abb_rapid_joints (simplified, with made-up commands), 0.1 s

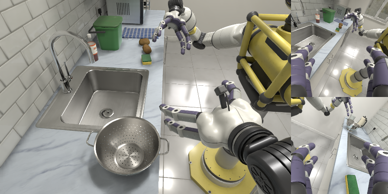R joints 37 49 -5 120 116 -84 32, 552 -256 347, 7 90 -42, 89 13 43, 187, tips 29 -106 235, 29 106 235, -29 106 235, -29 -106 235. L joints 31 51 17 125 -61 92 -93, 490 350 413, 21 -88 -43, -91 -34 24, 202, tips 29 117 235, 29 -117 234, -29 -117 234, -29 117 234. Torso joints 521. Camera 642 794 841, 5 -73 -68, -100 -8 1
T_ROB_R: MoveAbsJ [37.0,48.8,-5.0,119.9,116.0,-83.6,32.1], v10, fine, tool0;
T_ROB_R: g_MoveTo 186.9;
T_ROB_R: Set_thumb [29.5,-106.5,234.9];
T_ROB_R: Set_index [29.5,106.0,235.2];
T_ROB_R: Set_middle [-29.5,106.0,235.2];
T_ROB_R: Set_ring [-29.5,-106.1,235.2];
T_ROB_L: MoveAbsJ [31.2,51.2,16.9,125.3,-60.7,91.7,-92.5], v10, fine, tool0;
T_ROB_L: g_MoveTo 201.7;
T_ROB_L: Set_thumb [29.5,116.9,234.5];
T_ROB_L: Set_index [29.5,-116.9,234.5];
T_ROB_L: Set_middle [-29.5,-116.9,234.5];
T_ROB_L: Set_ring [-29.5,116.9,234.5];
Set_torso [521.2];

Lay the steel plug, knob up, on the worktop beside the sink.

T_ROB_R: MoveAbsJ [39.9,47.9,-9.5,120.8,110.3,-80.1,38.8], v200, fine, tool0;
T_ROB_R: g_MoveTo 174.3;
T_ROB_R: Set_thumb [29.5,-100.5,234.0];
T_ROB_R: Set_index [29.5,96.0,234.2];
T_ROB_R: Set_middle [-29.5,96.1,234.2];
T_ROB_R: Set_ring [-29.5,-96.1,234.2];
T_ROB_L: MoveAbsJ [31.0,51.2,17.1,125.3,-60.7,91.7,-92.6], v10, fine, tool0;
